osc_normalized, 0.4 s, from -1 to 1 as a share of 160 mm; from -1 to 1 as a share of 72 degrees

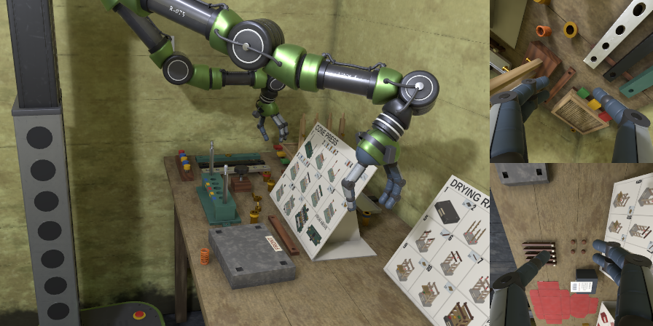R 529 -683 286, 0 0 -100, 100 0 0, 64, tips 0 -41 146, 12 40 147, -12 40 147. L 680 155 147, 25 -15 -96, -42 87 -25, 65, tips 0 42 146, 12 -41 147, -12 -41 147. Base. Camera -29 -1431 700, 33 87 -36, 94 -33 5

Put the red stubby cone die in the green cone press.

[0.001, -0.002, 0.000, 0.000, 0.000, 0.000, 0.40, 0.000, 0.065, -0.012, 0.000, -0.051, -0.006, 0.000, -0.051, -0.006, -0.163, -0.218, -0.097, 0.111, 0.052, -0.442, 0.40, 0.000, -0.093, -0.022, 0.000, 0.076, -0.009, 0.000, 0.076, -0.009, 0.000, 0.000, 0.000]
